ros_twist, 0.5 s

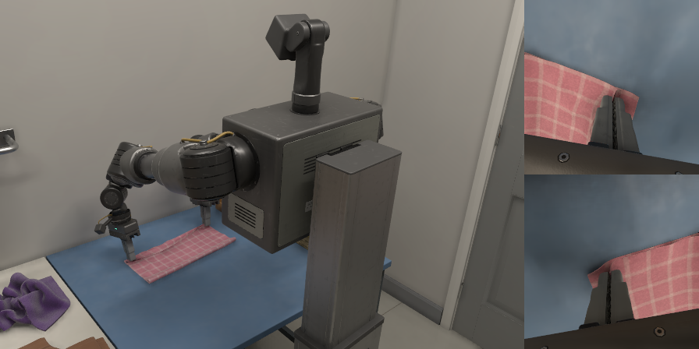R 597 -133 827, -18 6 -98, -98 -5 18, 2. L 578 181 824, -26 -6 -96, 96 5 -26, 2. Base. Camera -690 844 1755, 65 -63 -41, -68 -73 4

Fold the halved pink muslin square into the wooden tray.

right_twist: {linear: {x: 0.001, y: 0.000, z: 0.000}, angular: {x: 0.00, y: -0.01, z: 0.00}}
right_gripper: {position: 0.014}
left_twist: {linear: {x: 0.002, y: -0.001, z: 0.001}, angular: {x: 0.00, y: -0.01, z: 0.00}}
left_gripper: {position: 0.014}
cmd_vel: {linear: {x: 0.000, y: 0.000}, angular: {z: 0.000}}
